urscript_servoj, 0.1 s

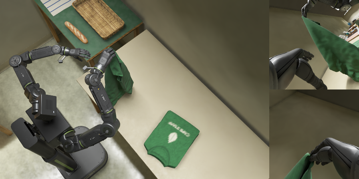R joints 124 26 -64 83 53 -62 54, 554 -32 711, 77 37 -52, 53 9 84, 0, tips 12 36 105, 19 43 106, 3 42 106, -11 38 103, -23 40 92. L joints 57 89 -51 117 151 -26 -60, 488 252 322, 45 -54 -71, -45 54 -71, 81, tips 13 10 103, 18 -89 104, 3 -90 105, -11 -90 102, -24 -88 86. Torso joints 689. Base. Camera 181 -775 2030, 23 33 -92, 77 -64 -4
servoj([2.1669, 0.4561, -1.1105, 1.4545, 0.9234, -1.0752, 0.9467]) # right
rq_move(255) # right
set_thumb([0.012, 0.036, 0.105]) # right
set_index([0.019, 0.043, 0.106]) # right
set_middle([0.003, 0.042, 0.106]) # right
set_ring([-0.011, 0.038, 0.103]) # right
set_little([-0.023, 0.040, 0.092]) # right
servoj([0.9894, 1.5612, -0.8846, 2.0497, 2.6397, -0.4504, -1.0388]) # left
rq_move(0) # left
set_thumb([0.013, 0.010, 0.103]) # left
set_index([0.018, -0.089, 0.104]) # left
set_middle([0.003, -0.090, 0.105]) # left
set_ring([-0.011, -0.090, 0.102]) # left
set_little([-0.024, -0.088, 0.086]) # left
set_torso([0.689])
set_base([0.000, 0.000, 0.0000])

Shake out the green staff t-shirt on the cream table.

servoj([2.2323, 0.3820, -1.0792, 1.2824, 0.9355, -1.0118, 0.8332]) # right
set_thumb([0.021, 0.083, 0.072]) # right
set_index([0.013, 0.015, 0.089]) # right
set_middle([0.005, 0.027, 0.097]) # right
set_ring([-0.010, 0.039, 0.103]) # right
set_little([-0.023, 0.041, 0.092]) # right
set_base([0.000, 0.000, -0.0001])
